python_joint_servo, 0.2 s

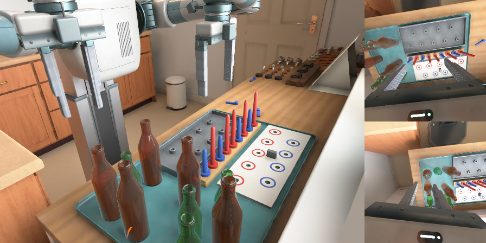R joints 103 66 -79 117 -74 108 -111, 485 -382 313, 0 0 -100, 26 97 0, 50. L joints 97 12 -82 94 -83 99 -98, 573 -26 263, 0 0 -100, 0 100 0, 128. Torso joints 713. Base. Camera 909 -606 498, -55 69 -47, 80 60 -5
right.servo_j([1.804, 1.148, -1.378, 2.034, -1.294, 1.889, -1.942])
right.gripper.move(0.050)
left.servo_j([1.694, 0.217, -1.425, 1.633, -1.441, 1.734, -1.706])
left.gripper.move(0.128)
torso.move(0.713)
base.move(0.000, 0.000, 0.000)

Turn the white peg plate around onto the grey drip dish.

right.servo_j([1.804, 1.147, -1.378, 2.033, -1.294, 1.889, -1.942])
left.servo_j([1.669, 0.234, -1.441, 1.612, -1.469, 1.720, -1.750])
left.gripper.move(0.088)
